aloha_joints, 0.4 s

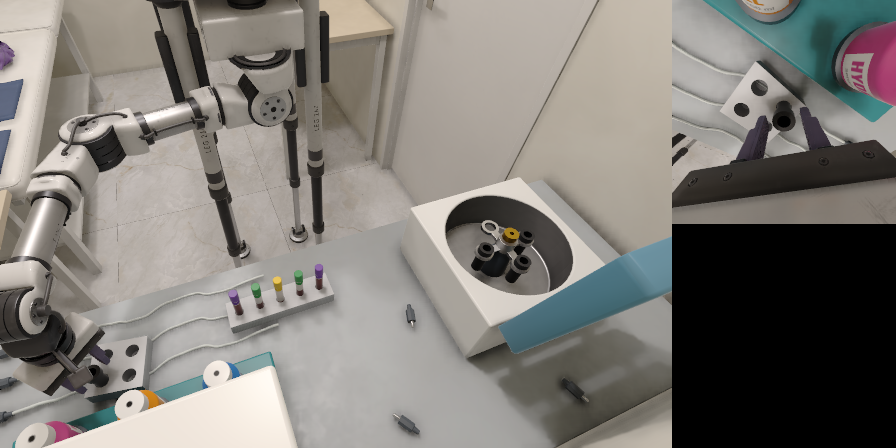R joints 84 91 -90 75 -89 90 -56, 665 -444 79, 0 0 -100, 73 -68 1, 44. Torso joints 590. Base. Camera 1017 -130 775, -59 24 -77, 35 94 3
[1.466, 1.596, -1.571, 1.315, -1.549, 1.572, -0.971, 0.40, 0.590, 0.000, 0.000, 0.000]

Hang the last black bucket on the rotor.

[1.466, 1.596, -1.571, 1.315, -1.549, 1.571, -0.971, 0.16, 0.590, 0.000, 0.000, 0.000]
